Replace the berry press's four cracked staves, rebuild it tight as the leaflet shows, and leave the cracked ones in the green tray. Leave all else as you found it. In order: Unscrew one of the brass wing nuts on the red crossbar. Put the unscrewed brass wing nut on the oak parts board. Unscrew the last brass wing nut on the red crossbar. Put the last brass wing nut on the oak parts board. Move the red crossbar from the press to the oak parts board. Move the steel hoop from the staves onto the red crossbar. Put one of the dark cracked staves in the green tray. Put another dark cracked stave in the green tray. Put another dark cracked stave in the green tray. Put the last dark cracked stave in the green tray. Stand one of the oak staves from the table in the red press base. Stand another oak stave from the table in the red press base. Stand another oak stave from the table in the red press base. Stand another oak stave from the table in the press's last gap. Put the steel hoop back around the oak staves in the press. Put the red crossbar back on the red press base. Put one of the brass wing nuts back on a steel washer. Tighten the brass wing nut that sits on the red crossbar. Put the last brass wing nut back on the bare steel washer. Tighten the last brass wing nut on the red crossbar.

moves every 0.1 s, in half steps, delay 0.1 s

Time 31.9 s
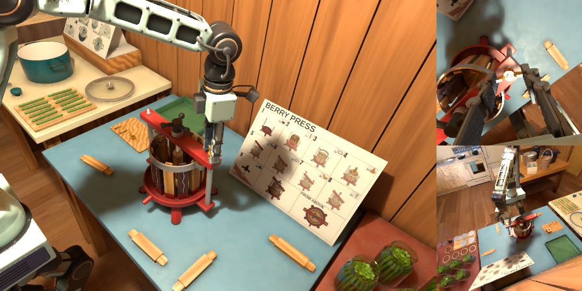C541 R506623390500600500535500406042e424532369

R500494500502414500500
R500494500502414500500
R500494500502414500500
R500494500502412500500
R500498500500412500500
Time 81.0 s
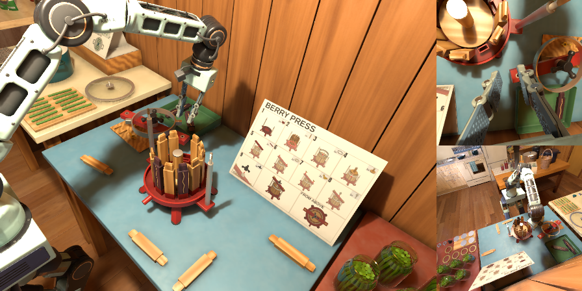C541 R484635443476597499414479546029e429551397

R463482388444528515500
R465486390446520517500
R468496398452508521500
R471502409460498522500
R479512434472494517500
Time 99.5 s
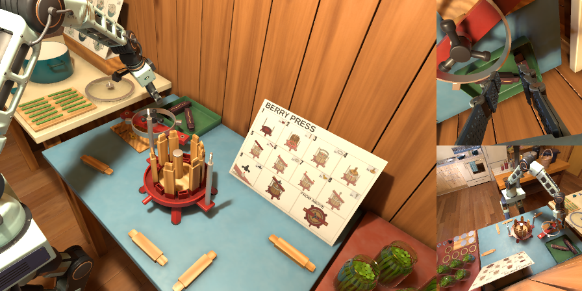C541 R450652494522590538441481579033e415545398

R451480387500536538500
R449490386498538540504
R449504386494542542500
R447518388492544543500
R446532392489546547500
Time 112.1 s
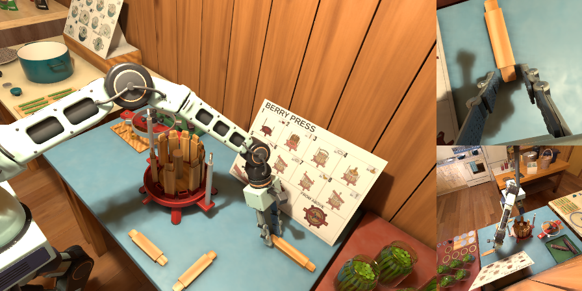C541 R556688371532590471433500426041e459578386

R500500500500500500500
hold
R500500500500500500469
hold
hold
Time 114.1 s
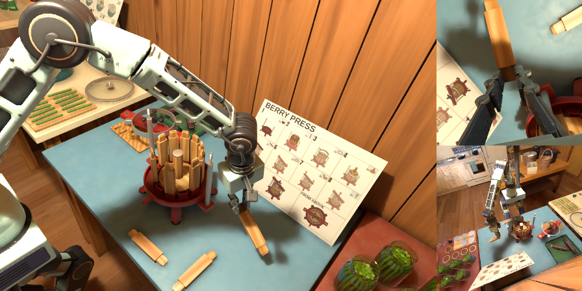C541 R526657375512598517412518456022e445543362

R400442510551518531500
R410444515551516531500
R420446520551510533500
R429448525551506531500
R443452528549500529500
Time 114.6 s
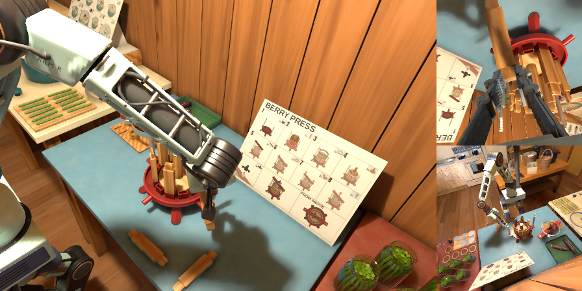C541 R501641378492580559403508476022e436533344

R450458533550494525500
R460464540548490521500
R467474545543490516500
R480496538527494509500
R491518527512498503500
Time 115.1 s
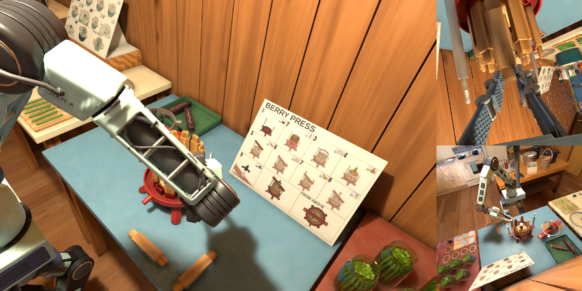C541 R489632389475547585404500472022e443538337

R497516514
hold
R500500498500500500500
hold
R500502500
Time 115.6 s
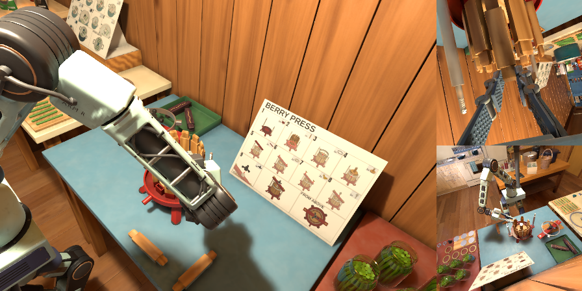C541 R488635391474544586404500471022e446540336

R498504498
R498508498
R498522496
R500538498
R500542500
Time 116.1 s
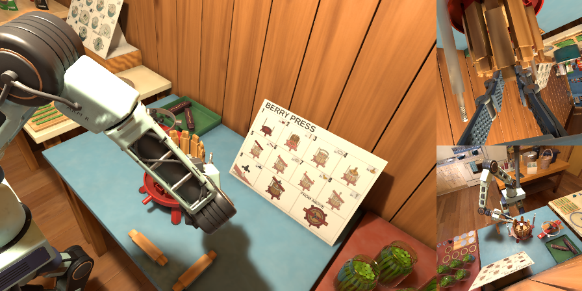C541 R488638391474544586404500471022e447541336

R500538500
R500522500
hold
hold
R500506500498500500510
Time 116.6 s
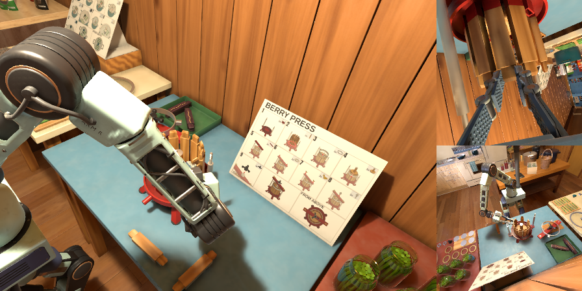C541 R488644391474543587404500471022e452546335

R500506500498500500505
R500504500
hold
hold
hold
R502476500
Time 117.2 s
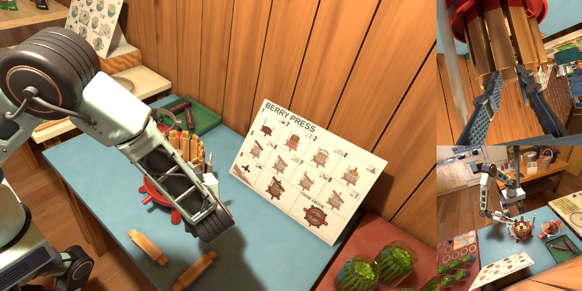C541 R488644391474543586404500471027e452546336

R502450500
R500438498500498498500
R501446494503494492500
R504472482509480473500
R503502472515464453504
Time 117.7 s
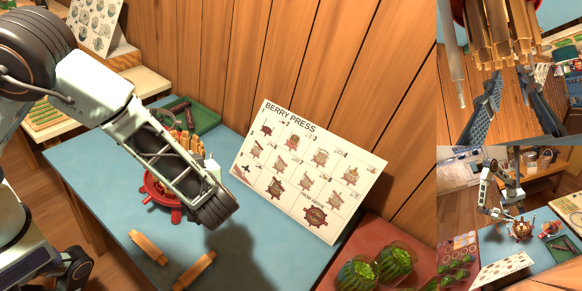C541 R488632390473544586406506467027e445540336

R504522464522454442500
R504530464526450436503
R502534462529450435500
R500538462529450435500
R498540460531448435500
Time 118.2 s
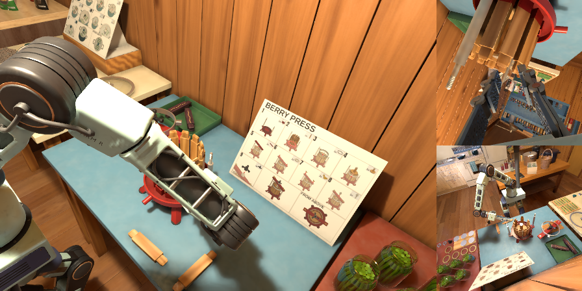C541 R489639380461545581448561441032e452547330

R498542458533446435503
R496542457534448437500
R494542459536450437500
R492542459538448438500
R490542459540446440504
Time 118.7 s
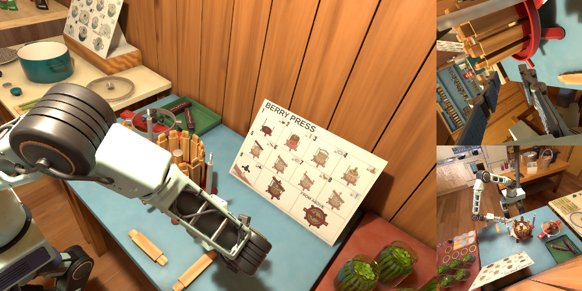C541 R488651368450547573524588460035e459557321

R488540459540446442500
R488540459542446442500
R488540463544448444500
R485540464546446444500
R483538466546446446500
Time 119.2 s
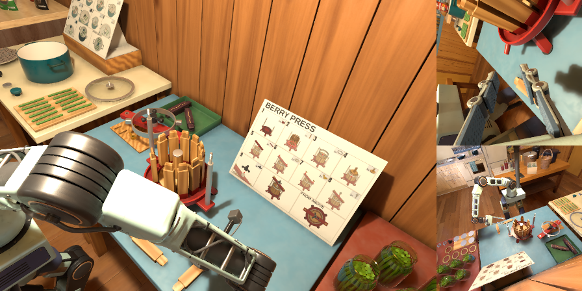C541 R485662357440549564574564520039e462567311

R483538468545446448500
R485542468547448450500
R487546471545452454500
R488544479533464467500
R491538487520480480500
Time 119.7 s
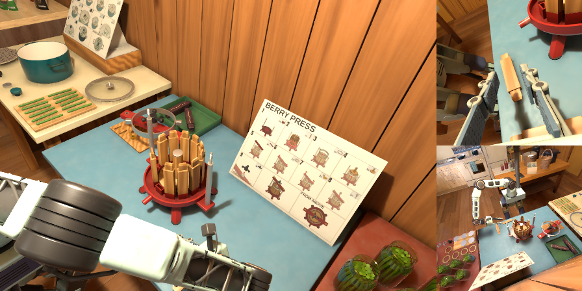C541 R481674348435552555568509573039e462577301

R497522494509492491500
hold
hold
R496516500
R494534499
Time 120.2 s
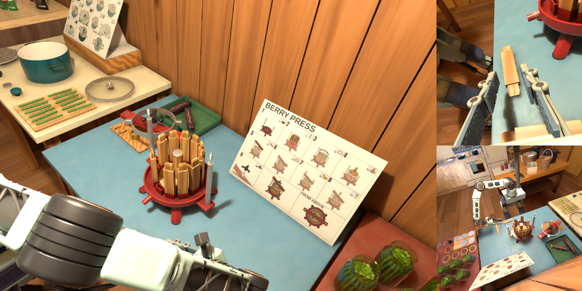C541 R480678347435553554564500577039e463581299

R496542500
R498542500
R500538500
R500530500
R500516500
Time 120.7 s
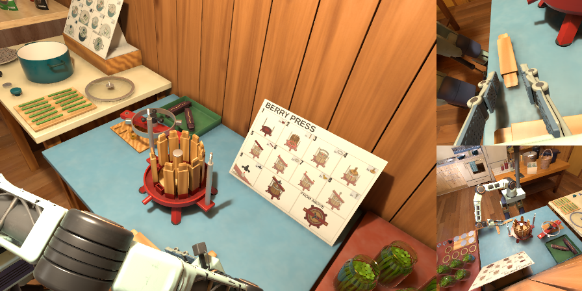C541 R479689347434553554564500577039e465588299

hold
hold
R500500500500500500471
hold
hold
hold
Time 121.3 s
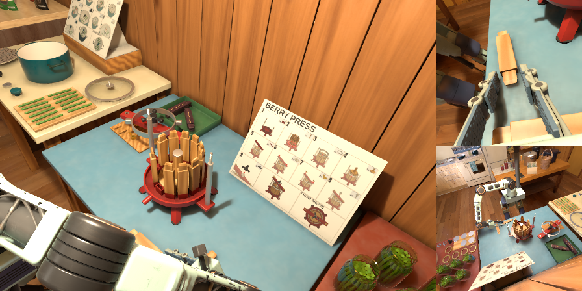C541 R479690347434553554564500577033e465590299

hold
hold
hold
hold
hold
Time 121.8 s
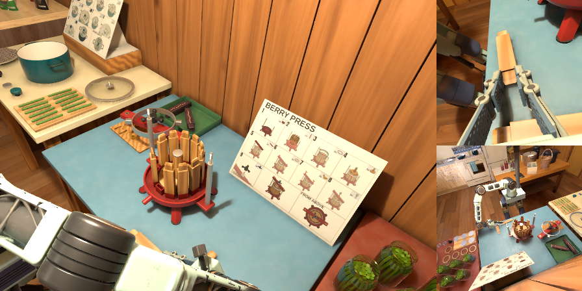C541 R479690347434553554564500577022e465590299

hold
R500474500
R498446504498500500500
R489432513483504504500
R477428526467508513500
R472426535448512519500
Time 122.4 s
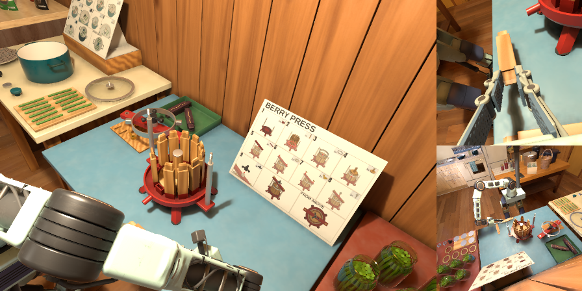C541 R477679349435556551566508575022e463580300

R472428541434516519500
R473426548428520515500
R475424554429524509500
R478422558429526503500
R484424561432526499500
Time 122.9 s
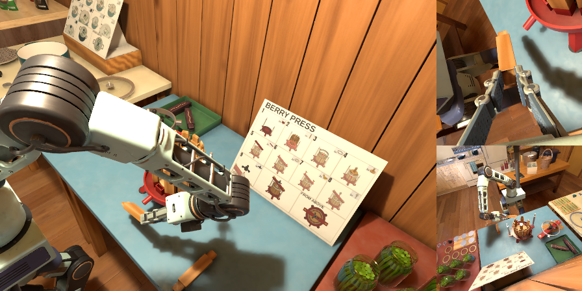C541 R470658362435572523574555539022e454550325

R489426565434530495500
R493428568435534489500
R499432570433536483500
R503440573436536479500
R505452571438538476500
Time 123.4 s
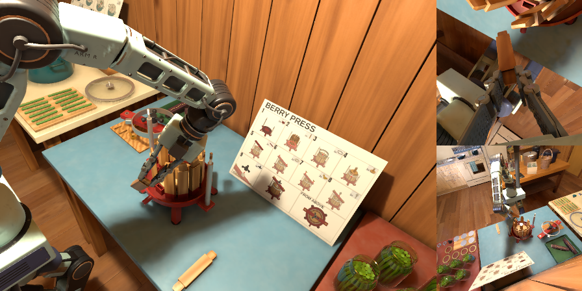C541 R468638381446584492583551478022e439536349

R509464567440538472500
R511476567445538468500
R514490566451534469500
R511510551466524477500
R509524531485512488500
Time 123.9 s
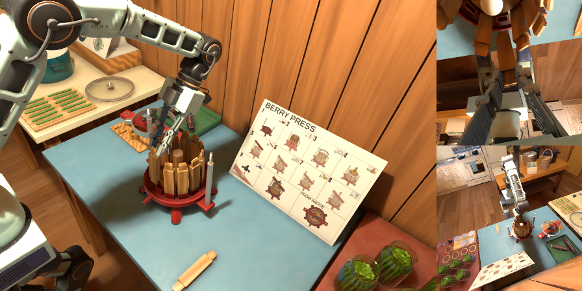C541 R470630400462585463575505435022e436538369

R505518511496506496500
hold
hold
hold
R500504502500498498500
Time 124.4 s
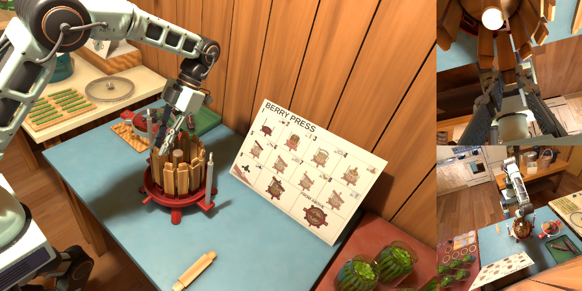C541 R471634402464585461573500431022e437541374

R500508502502498496500
R498522500502500496500
R500536498
R500542500
R500538500
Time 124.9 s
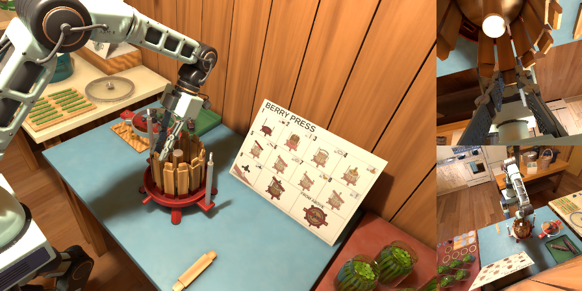C541 R471640402465586462573499432022e437542374

R500522500
hold
hold
R500502500500500498510
R500502500500500498505
R500502500
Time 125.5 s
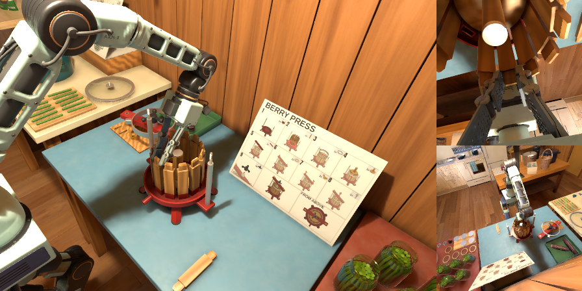C541 R471643402466586462573499432023e439543376

hold
hold
hold
R500472500
R500446500
R502440496502500500500
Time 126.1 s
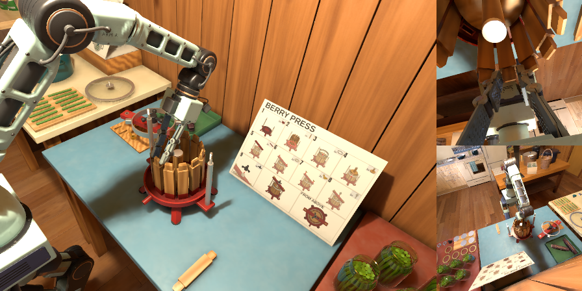C541 R471639403466586462573499432027e438542375

R507450487502500502503
R526476458504500504500
R547504430507498507504
R561522412507498507500
R568530406505500507503
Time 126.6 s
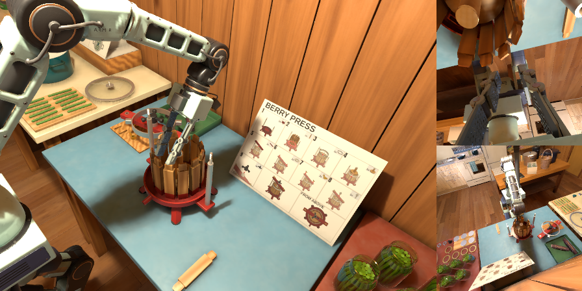C541 R478633391463586465574504432033e437539369

R572534407503500506500
R574542407500500504503
R573554415496500502500
R569568429492500499500
R566584442490500499500
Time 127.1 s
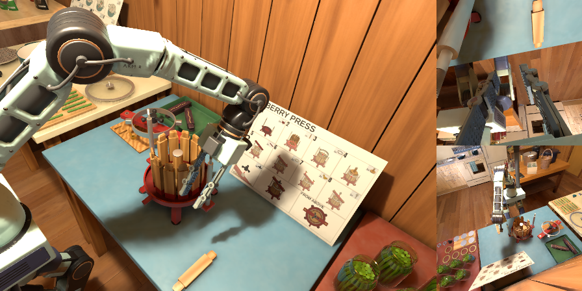C541 R498645366459585466573508432039e450548362

R559596458488500497500
R549608471488500495500
R540608482490500495500
R527586491
R514562499
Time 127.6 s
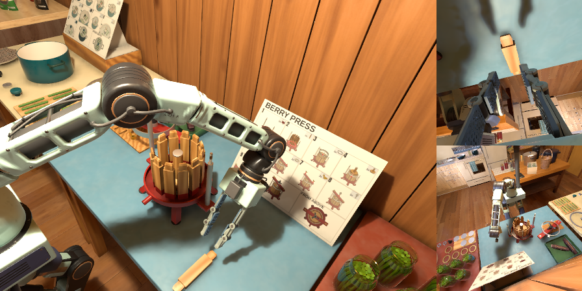C541 R512671356459581459572501431039e466570363

R506532503
hold
hold
hold
R498516500
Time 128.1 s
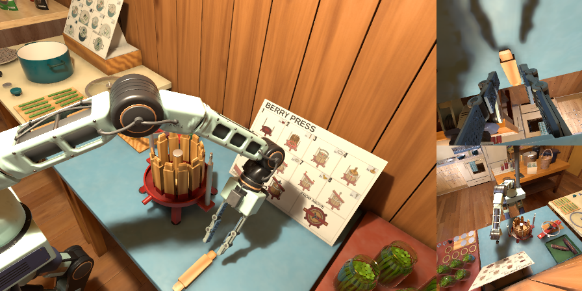C541 R513677357460582458573500431039e468576364

R498532500500498500500
R500540500
R500538500
R500534500
R500528500
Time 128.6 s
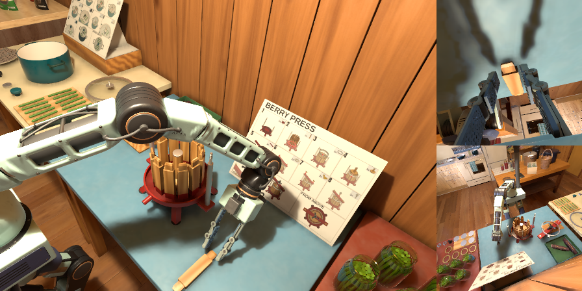C541 R513686357461582458573500432039e470580365

R500516500
hold
hold
R500500500500500500471
hold
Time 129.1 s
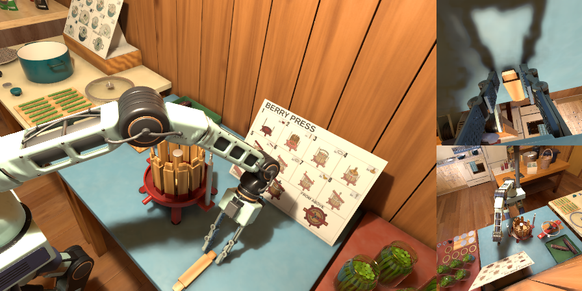C541 R513689357461582458573500432039e470583365

hold
hold
hold
hold
hold
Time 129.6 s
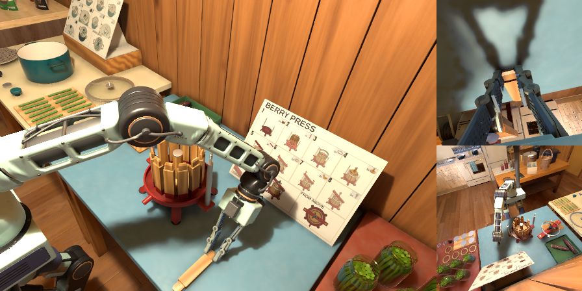C541 R513689357461582458573500432022e470583365

hold
R500474500
R498446500
R488416499501502494500e475426485
R474402497499504490500
R458392500500508482500
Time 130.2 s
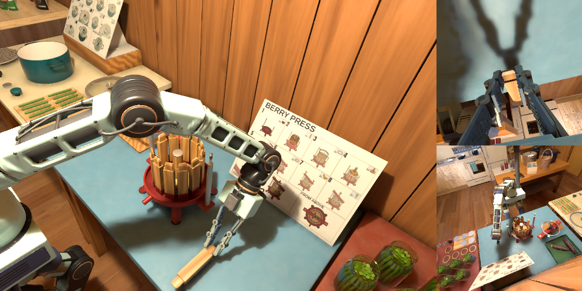C541 R512678357462583458573499431022e467573364

R443394504501512474500
R435404512501514468500
R430414517504516464500
R427422527504518462500
R424424535506520460500
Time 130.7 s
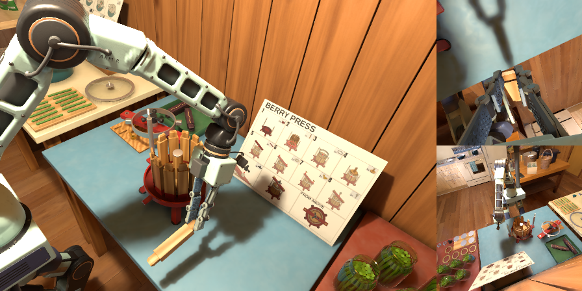C541 R497651358483591463562481424022e440538360

R423430547506520460500
R424438557508522461500
R425446569508524459500
R426452579510524457500
R431458586512526457500
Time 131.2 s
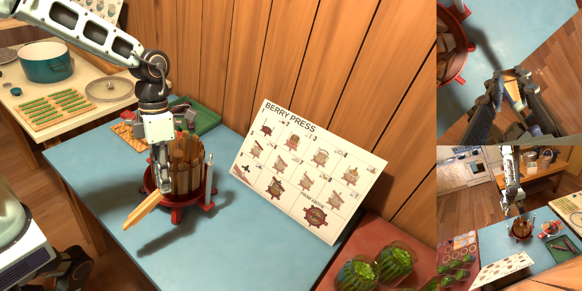C541 R475633373515594471535467412022e403521351

R439466590514526459500
R450476596516526459500
R460482595518526458500
R471488592520526458500
R479492588522524456500
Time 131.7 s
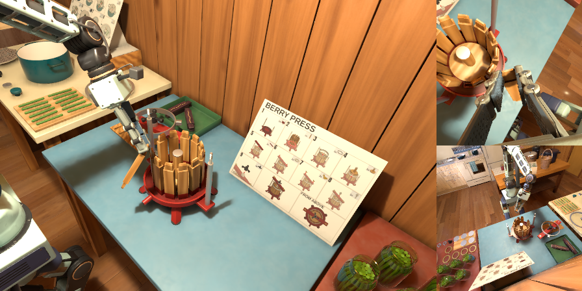C541 R459624398546585476499473404022e392519348

R492500580523522452500
R501508566521518452500
R509528547516508459500
R513544527507500469500
R511546509502498484500
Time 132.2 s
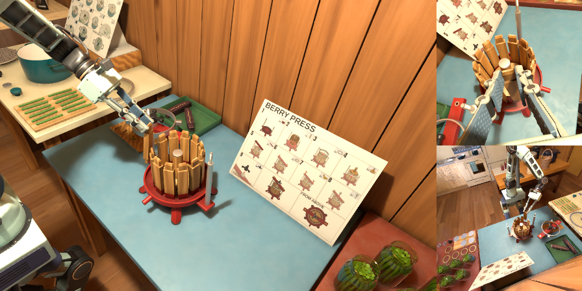C541 R457626418575563480476497403022e399523366

R506538499500498496500
R502522496
hold
R500502500500500500500
R500500498
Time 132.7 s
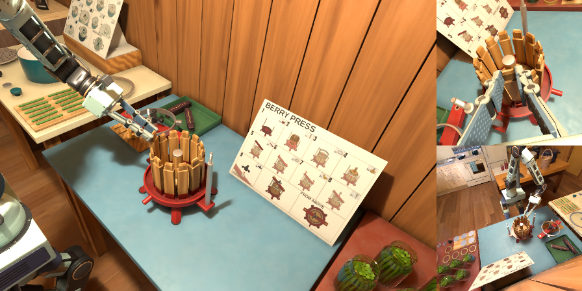C541 R459634419580558481477500403022e402527375

hold
hold
hold
hold
R498502504
R497508506502500500500e509504507
